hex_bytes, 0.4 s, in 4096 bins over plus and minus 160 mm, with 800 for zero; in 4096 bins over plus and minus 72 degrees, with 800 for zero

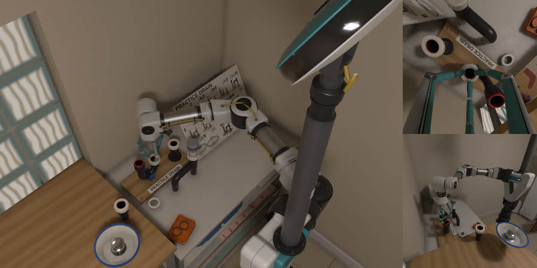R -206 1381 1015, 0 100 0, -59 0 -81, 28, tips 0 -20 200, 17 10 199, -18 10 199. Base. Camera 1522, 0 77 64, 100 0 0

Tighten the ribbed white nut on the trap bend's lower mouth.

80D7FF8028078022B1D7A800800800800800800800800800800800800
